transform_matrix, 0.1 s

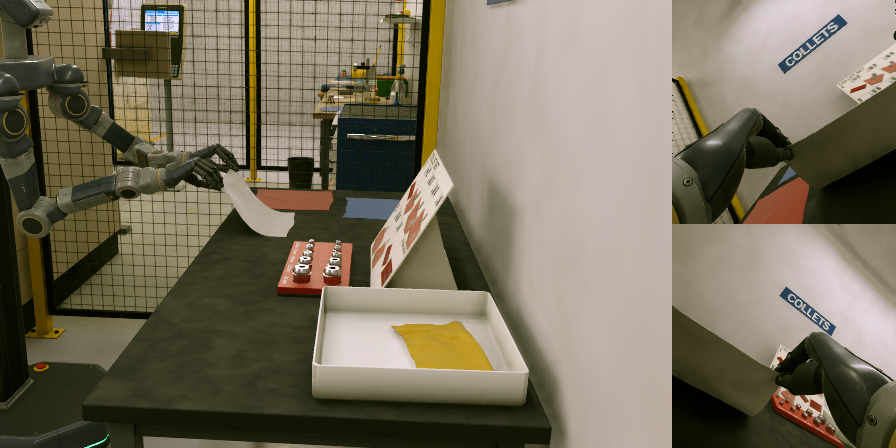R 617 -112 136, 87 7 -49, 49 4 87, 0, tips 13 40 125, 22 49 125, 4 52 126, -13 47 122, -27 49 109. L 616 103 134, 86 -6 -50, -50 4 -87, 0, tips 14 -41 126, 20 -53 126, 3 -47 126, -13 -47 122, -28 -49 109. Base. Camera 1016 -1948 554, -4 96 -27, 100 5 2
right matrix: -0.084 0.493 0.866 0.617 0.996 0.041 0.074 -0.112 0.000 0.869 -0.494 0.136; gripper: 0.000; thumb: 0.013 0.040 0.125; index: 0.022 0.049 0.125; middle: 0.004 0.052 0.126; ring: -0.013 0.047 0.122; little: -0.027 0.049 0.109
left matrix: -0.075 -0.499 0.864 0.616 -0.997 0.040 -0.064 0.103 -0.003 -0.866 -0.500 0.134; gripper: 0.000; thumb: 0.014 -0.041 0.126; index: 0.020 -0.053 0.126; middle: 0.003 -0.047 0.126; ring: -0.013 -0.047 0.122; little: -0.028 -0.049 0.109
base: 0.000 0.000 0.000

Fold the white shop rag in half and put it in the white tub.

right matrix: -0.081 0.562 0.823 0.620 0.997 0.047 0.066 -0.115 -0.002 0.826 -0.564 0.166; thumb: 0.016 0.057 0.119; index: 0.020 0.040 0.122; middle: 0.005 0.046 0.123
left matrix: -0.074 -0.566 0.821 0.621 -0.997 0.040 -0.062 0.101 0.003 -0.823 -0.568 0.165; thumb: 0.017 -0.061 0.119; index: 0.020 -0.039 0.121; middle: 0.004 -0.042 0.124; ring: -0.013 -0.046 0.122
